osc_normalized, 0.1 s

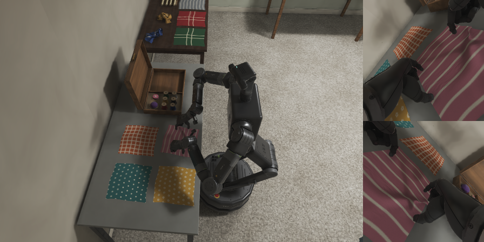R 385 -80 826, 0 0 -100, 99 14 0, 51, tips 15 1 124, 15 91 126, 6 44 74, -10 41 66, -21 39 60. L 407 112 824, -1 0 -100, -92 38 1, 51, tips 15 -2 124, 16 -92 125, 6 -43 74, -10 -40 66, -22 -39 59. Base. Camera 285 1045 2336, 6 -62 -78, -100 -7 -2

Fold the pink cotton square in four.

[-0.001, 0.004, -0.008, 0.000, 0.000, 0.000, -0.07, 0.000, 0.000, 0.000, 0.000, 0.000, 0.000, 0.000, 0.000, 0.000, 0.000, 0.000, 0.000, 0.000, 0.000, 0.000, -0.006, 0.000, 0.001, 0.000, 0.000, 0.000, -0.06, 0.000, 0.000, 0.000, 0.000, 0.000, 0.000, 0.000, 0.000, 0.000, 0.000, 0.000, 0.000, 0.000, 0.000, 0.000, 0.000, 0.000, 0.000]
